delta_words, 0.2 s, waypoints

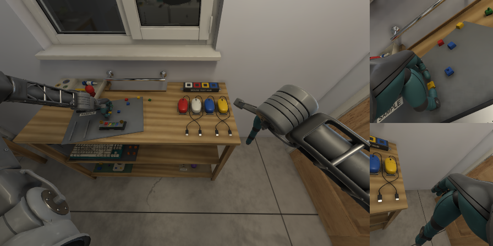R 244 389 267, 0 100 0, 65 0 76, 96, tips 15 -12 123, 21 106 124, 4 106 125, -13 107 122. L -441 616 542, 1 100 0, 5 0 -100, 14, tips 17 -27 106, 17 -68 108, 6 -43 74, -10 -40 66. Camera 625, 0 80 61, 100 0 0

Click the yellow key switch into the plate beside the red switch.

R right 0 L right 0 tipaway 0 close 1t500500500i500500500m499500500r500500500
